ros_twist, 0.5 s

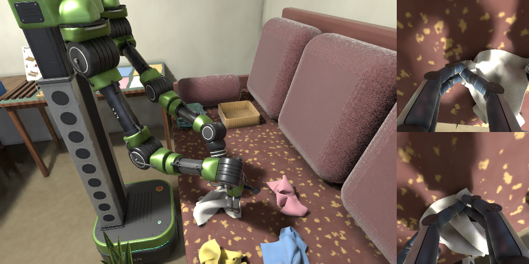R 501 -481 736, 1 -5 -100, -52 -85 4, 0, tips 0 -6 145, 12 6 148, -12 5 146. L 488 -359 735, 15 7 -99, -5 -100 -7, 0, tips 0 6 145, 12 -5 147, -12 -7 146. Base. Camera 322 -1043 1454, 9 83 -55, 99 -14 -5

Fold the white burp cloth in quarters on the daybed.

right_twist: {linear: {x: 0.000, y: 0.000, z: 0.002}, angular: {x: 0.00, y: 0.00, z: 0.00}}
right_gripper: {position: 0.000}
right_thumb: {thumb_x: 0.000, thumb_y: 0.007, thumb_z: -0.007}
right_index: {index_x: 0.000, index_y: -0.005, index_z: -0.004}
right_middle: {middle_x: 0.000, middle_y: -0.006, middle_z: -0.004}
left_twist: {linear: {x: 0.000, y: 0.001, z: 0.003}, angular: {x: 0.00, y: 0.00, z: 0.00}}
left_gripper: {position: 0.000}
left_thumb: {thumb_x: 0.000, thumb_y: 0.016, thumb_z: 0.010}
left_index: {index_x: 0.000, index_y: -0.013, index_z: 0.009}
left_middle: {middle_x: 0.000, middle_y: -0.013, middle_z: 0.007}
cmd_vel: {linear: {x: 0.000, y: 0.000}, angular: {z: 0.000}}
